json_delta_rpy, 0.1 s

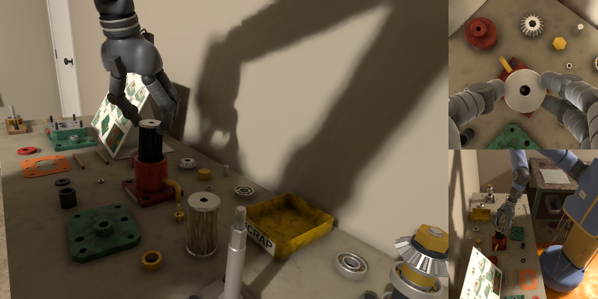R 750 -127 1023, 39 5 -92, 16 -99 1, 41, tips 0 -33 176, 15 29 177, -15 33 178. Base. Camera 330 -504 1163, 85 40 -34, 44 -89 7

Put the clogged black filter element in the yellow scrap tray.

{"arm": {"position": {"x": -0.2, "y": 0.0, "z": 17.4}, "grip": 0.17}}
